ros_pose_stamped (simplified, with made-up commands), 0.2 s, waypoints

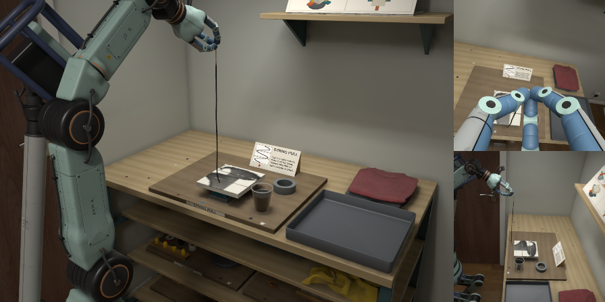R 436 -20 1349, 84 -6 -53, -21 -95 -22, 1, tips 0 -8 149, 8 4 149, -6 5 148. Base. Camera -489 -724 1489, 75 54 -37, 58 -82 -2
pose: {position: {x: 0.4357, y: -0.0203, z: 1.3487}, orientation: {x: -0.863, y: 0.147, z: -0.481, w: 0.046}}
gripper: {position: 0.0006}
thumb: {thumb_x: 0.0000, thumb_y: -0.0079, thumb_z: 0.1486}
index: {index_x: 0.0079, index_y: 0.0044, index_z: 0.1495}
middle: {middle_x: -0.0060, middle_y: 0.0054, middle_z: 0.1483}
base: {forward: 0.0000, left: 0.0000, turn_left: 0.000}

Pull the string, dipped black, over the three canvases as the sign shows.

pose: {position: {x: 0.4559, y: -0.0623, z: 1.3506}, orientation: {x: -0.856, y: 0.172, z: -0.486, w: 0.031}}
gripper: {position: 0.0000}
thumb: {thumb_x: 0.0000, thumb_y: 0.0015, thumb_z: 0.1442}
index: {index_x: -0.0037, index_y: -0.0026, index_z: 0.1428}
middle: {middle_x: 0.0034, middle_y: -0.0023, middle_z: 0.1425}
base: {forward: -0.0004, left: 0.0001, turn_left: 0.000}
